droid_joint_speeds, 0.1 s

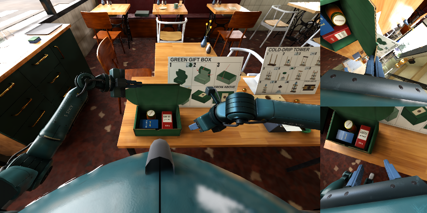R joints 68 59 -87 134 -128 70 50, 377 -156 188, 35 21 -91, 50 -87 -1, 59. L joints 27 28 -21 99 -105 60 89, 545 95 250, 44 -79 -43, 70 0 71, 2. Torso joints 475. Base. Head 0 50. Camera 105 0 619, 64 0 -76, 0 -100 0

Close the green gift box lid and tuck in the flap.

[0.01, 0.00, 0.00, 0.00, 0.01, 0.00, 0.00, 0.47, -0.33, -0.03, 0.08, 0.14, -0.02, -0.48, -0.73, 1.00, -0.003, 0.000, 0.000, 0.00, 0.00, 0.00]
